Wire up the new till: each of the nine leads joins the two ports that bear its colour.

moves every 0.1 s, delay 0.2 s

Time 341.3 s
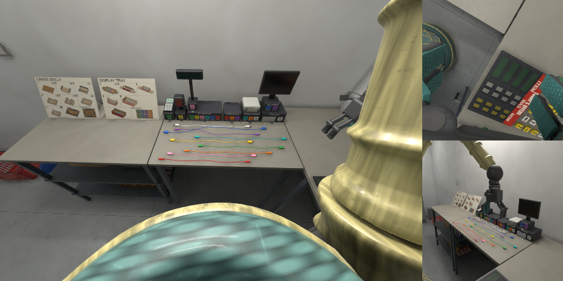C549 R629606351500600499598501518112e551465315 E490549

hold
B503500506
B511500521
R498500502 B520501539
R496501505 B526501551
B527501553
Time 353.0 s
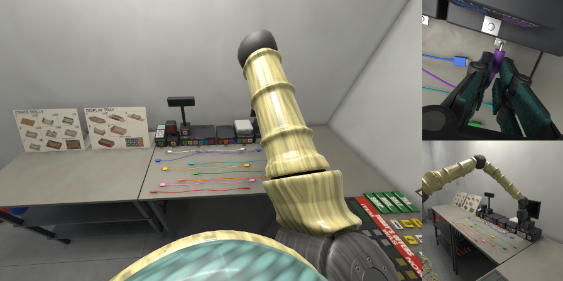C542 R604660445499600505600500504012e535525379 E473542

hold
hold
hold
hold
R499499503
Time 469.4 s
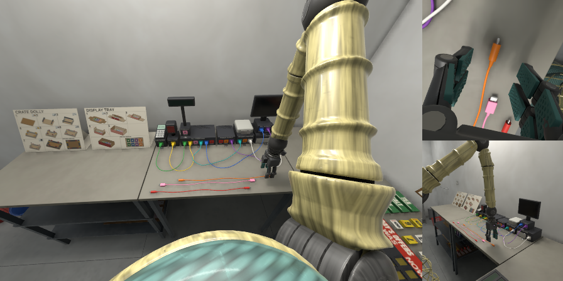C542 R583678378505600499505499400049e569502364 E473542

R500520500500501500500
R500513499
R499506499
hold
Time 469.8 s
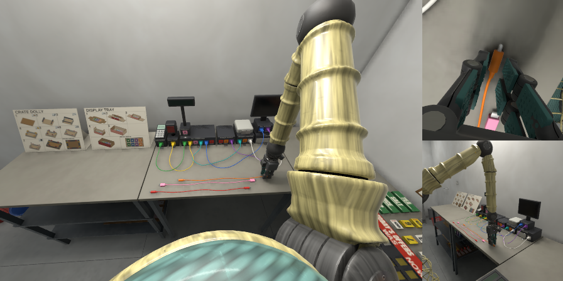C542 R584687378505600499505499400021e571509368 E473542

R500501500500500500479
hold
hold
hold
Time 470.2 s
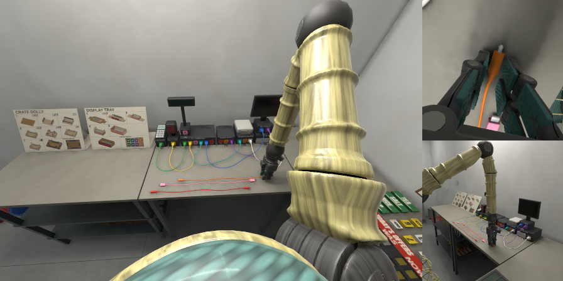C542 R584688379505600499505499400016e572510369 E473542

hold
hold
R500492500500499500500
R500482500500497500500
R499474499500491500500
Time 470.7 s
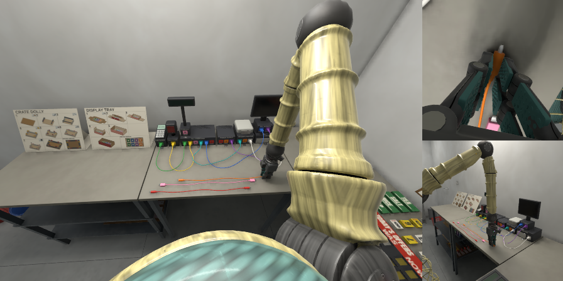C542 R584688379505600499505499400012e572510369 E473542

R498470500500485500500
R496474510500483499500
R492481521500482499500
R489483533500479500500e494490493
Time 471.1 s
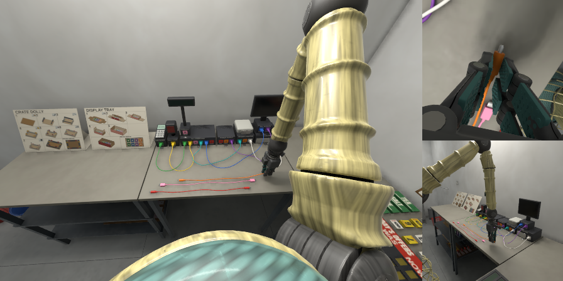C542 R583676379505600500521499402012e569499362 E473542

R486481541500474500500e500491492
R485479543500472500500e501493493
R484479545500471500500
R484481547500471500500
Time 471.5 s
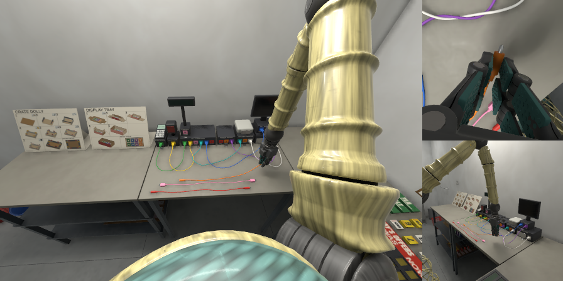C542 R578668394505600502554499416012e567495358 E473542

R483485548501471500500
R483493548501471501500
R484503545500471501500
R487518540500471500500
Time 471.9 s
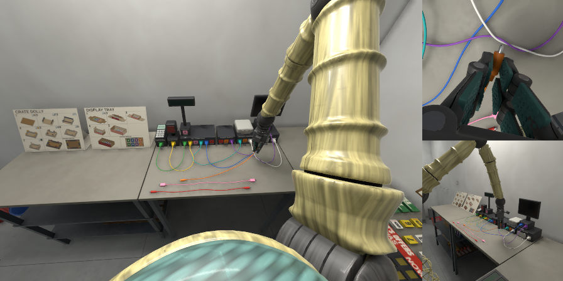C542 R571661416503600503585499448012e572497359 E473542

R490532532501472500500
R493537524501476501500
R496533518501480501500
R498524512501487501500e512527512
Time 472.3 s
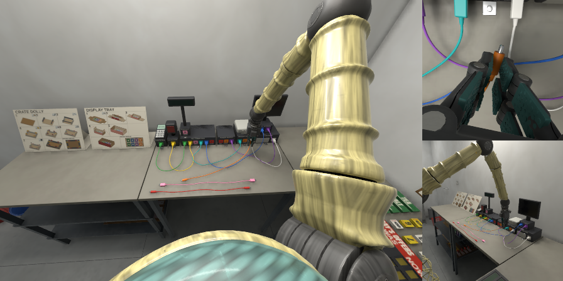C542 R566668431502600503599499484012e576508366 E473542

R499517508501494500500e507519509
R499509504e502510505
Re498503502
hold
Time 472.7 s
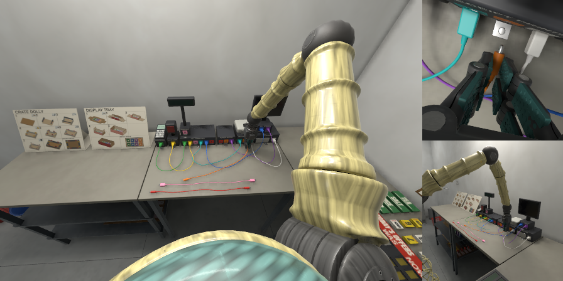C542 R565681438500600504600500506012e581522373 E473542

hold
R500499499
hold
R500499502
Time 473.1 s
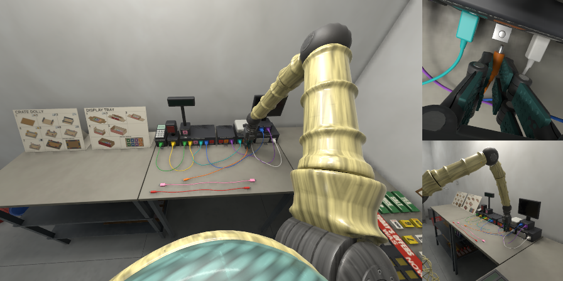C542 R565681438500600504600500505012e581521373 E473542

R499499505
R499499508
R499500510
R499500509
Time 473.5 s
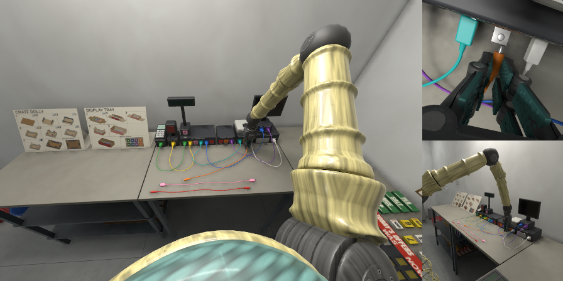C542 R565681439500600504600500505012e581522373 E473542

R499499506
R499499505
R499499506
R499499507
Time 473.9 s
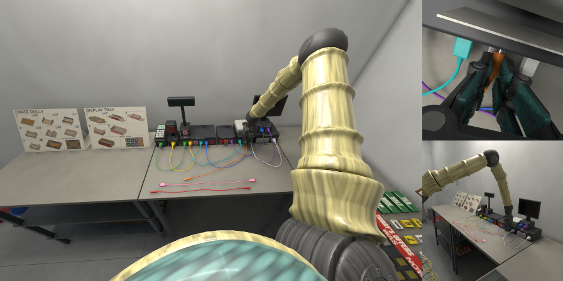C542 R565681443500600504600500505012e581524374 E473542

R499499508
R500499509
R500500510
R500500509
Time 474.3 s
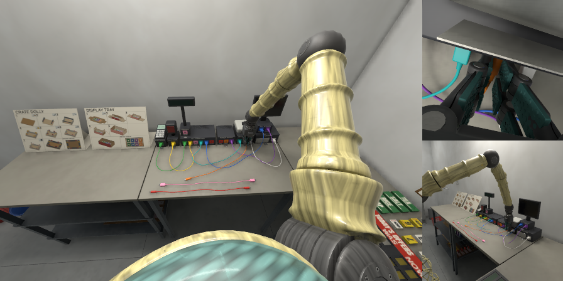C542 R564681446500600503600500506012e581526375 E473542

hold
R500500505
R500500499
R501499497
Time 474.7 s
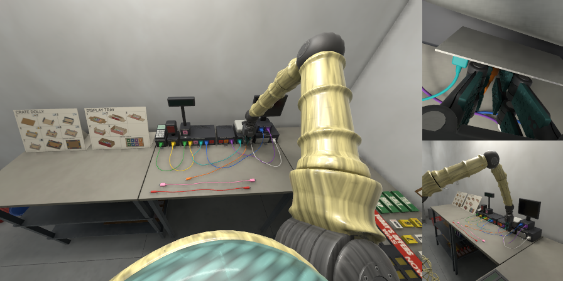C542 R564681446500600503600500506012e581526376 E473542

R500499496
R500499497
hold
hold
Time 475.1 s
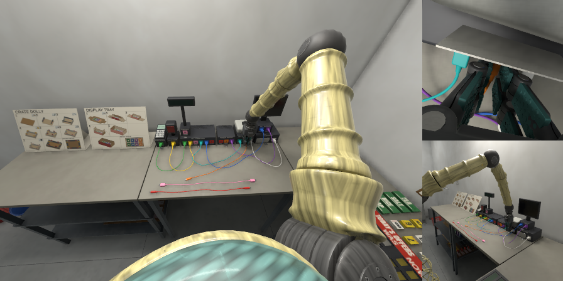C542 R564681445500600504600500505012e580525374 E473542

R500499497500500500510
hold
hold
hold
R500496496
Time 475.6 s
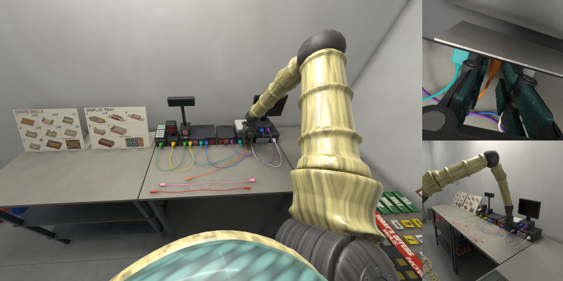C542 R565681445500600505600500505022e581525375 E473542

R500490490
R500483483
R500478478500499500500
R493481477499494500504
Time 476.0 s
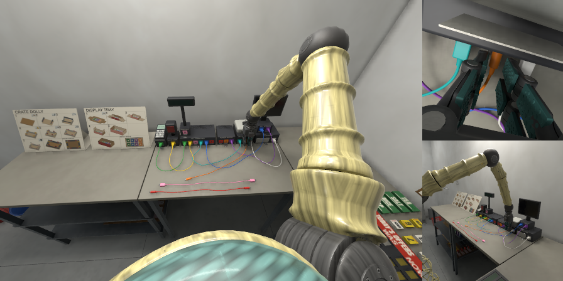C542 R565679443500600504600500505022e581522373 E473542

R480490478499488500500e499486492
R468498477500482500509e492491497
R458500474500476500500e486491499
R452499470500473500506e482491500
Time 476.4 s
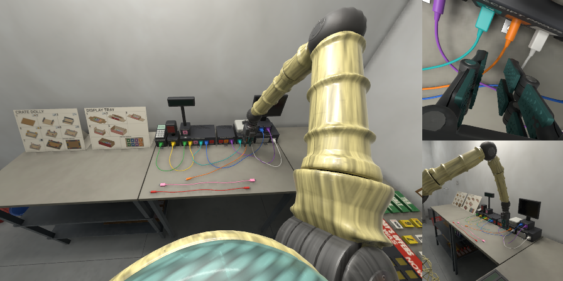C542 R559672432499600504598500518029e580512368 E473542

R450499468500472500500e479492500
R450499468500472500505e478494501
R450500468499472500500e478495501
R450500468499472500505e476496502
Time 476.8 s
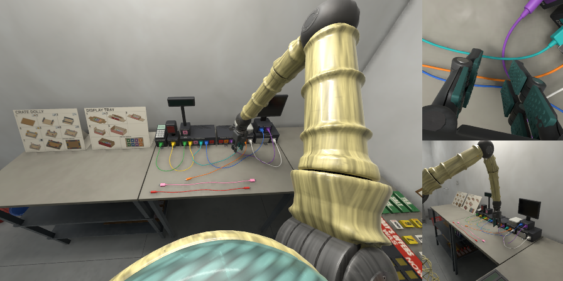C542 R539672420498600504583500556041e570508368 E473542

R450500468500471500500e475497502
R450501468500471501506e474498502
R450503468499472501500e472501503
R450503468499472500505e470502503
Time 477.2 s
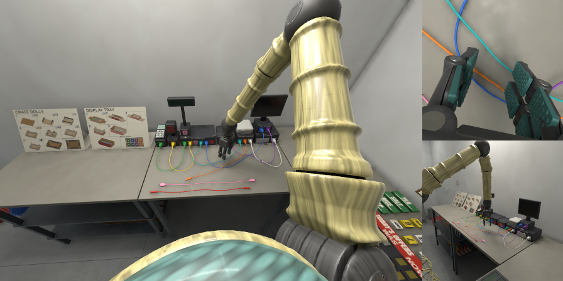C542 R517672405496600503551500586051e557506369 E473542

R450503468500472500500e470503503
R450504468500472501500e470505503
R450504468499472501500e469506502
R453503470499473500500e471507502
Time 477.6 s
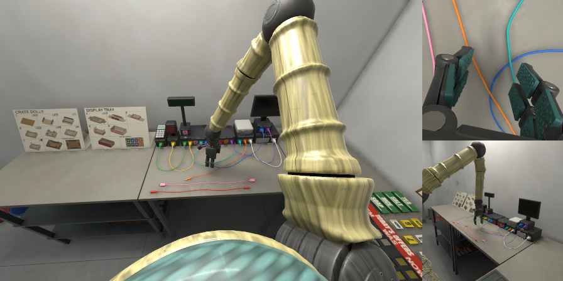C542 R498674393496600500515500599060e546507369 E473542

R459503473500476500500e475507502
R468503479500482501500
R477503485500487501500
R487502492500492501500
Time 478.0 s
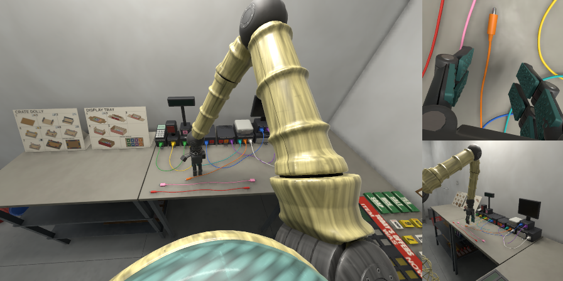C542 R476675379496600498471501596060e530510370 E473542

R494501496
R499500499
hold
hold
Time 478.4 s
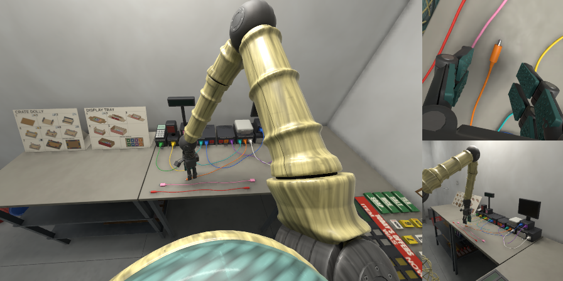C542 R471676375496600498462500592060e527511370 E473542

R500507500500501500462
R499515500500502500500
R499521500500502500500
R499523500500502500500
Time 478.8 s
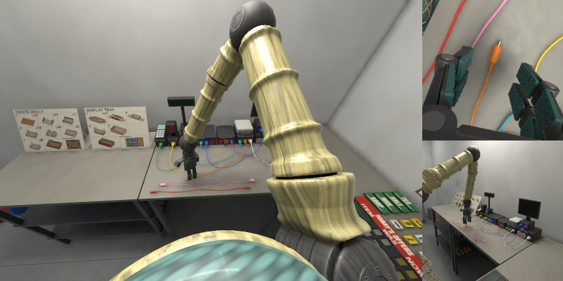C542 R471678376496600498463501593053e524513371 E473542

R500520499500502500500
R500514499
R500506500
hold
